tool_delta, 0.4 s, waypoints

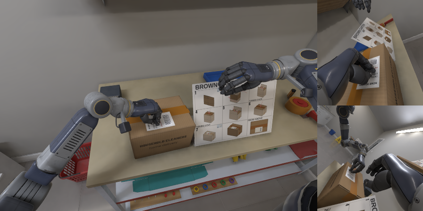R 228 318 391, -66 75 8, -74 -62 -27, 16, tips 15 31 124, 21 62 126, 4 62 125, -13 63 121, -28 65 109. L -8 454 366, 32 94 8, -81 32 -50, 0, tips 11 -47 119, 21 -46 124, 2 -52 126, -13 -51 121, -28 -53 109. Base. Head -9 44. Camera 645, 0 70 71, 100 0 0

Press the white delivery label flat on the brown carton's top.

R500500500t500500500i500500500m500500500r500500500l500500500 L462533485499500499500t502497499i502501499m501504498 B500500500
